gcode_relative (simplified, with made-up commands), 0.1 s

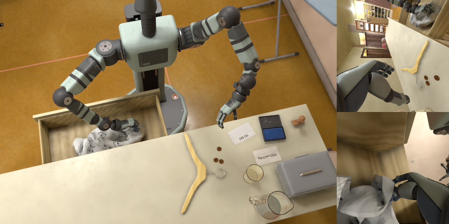R 334 -159 821, 30 40 -87, -30 90 31, 0, tips 12 53 99, 22 57 105, 4 30 101, -11 41 102. L 528 254 1184, 55 1 -84, -20 97 -11, 70, tips 12 2 104, 17 -80 105, 4 -80 105, -11 -80 102. Camera 971 -136 2513, -38 10 -92, 23 97 1

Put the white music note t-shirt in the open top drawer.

T2 G91 G1 X0.0 Y0.0 Z0.0 A0.0 B0.0 C0.0 S69.8
